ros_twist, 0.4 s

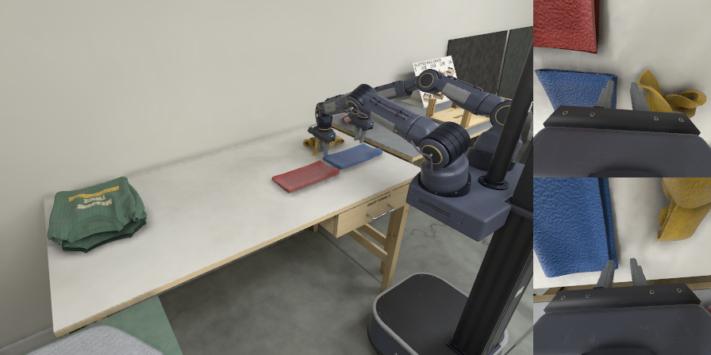R 683 -115 858, 4 5 -100, 100 1 4, 28. L 682 134 859, 4 -6 -100, 100 0 4, 30. Base. Camera -446 1163 1589, 74 -45 -50, -54 -84 -3

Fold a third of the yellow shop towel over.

right_twist: {linear: {x: 0.002, y: 0.001, z: 0.094}, angular: {x: 0.01, y: -0.16, z: 0.00}}
right_gripper: {position: 0.035}
left_twist: {linear: {x: 0.003, y: 0.001, z: 0.096}, angular: {x: 0.00, y: -0.17, z: 0.00}}
left_gripper: {position: 0.035}
cmd_vel: {linear: {x: 0.000, y: 0.000}, angular: {z: 0.000}}
